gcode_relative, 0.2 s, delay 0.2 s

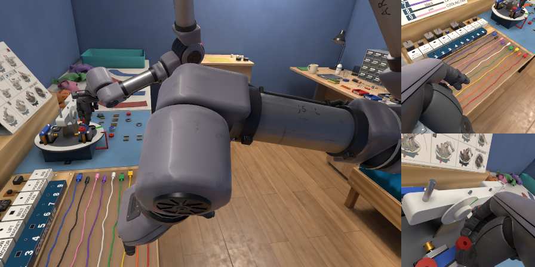R 305 -498 145, 11 -7 -99, 33 -94 10, 19, tips 15 29 125, 22 64 126, 5 63 125, -11 40 66, -27 38 60. L 179 210 268, -53 -26 -81, -77 55 32, 96, tips 15 12 123, 26 -105 124, 5 -106 125, -16 -106 122, -40 -102 103. Base. Camera 269 486 568, -38 -80 -46, -91 40 5

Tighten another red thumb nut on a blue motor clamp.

T1 G91 G1 X-0.1 Y-0.7 Z-0.8 A2.3 B-0.2 C-21.6 S2.1
T1 M100 (thumb) 0.3 -0.9 0.6
T1 M100 (ring) 0.0 0.1 -1.7
T1 M100 (little) 0.0 0.0 -1.3
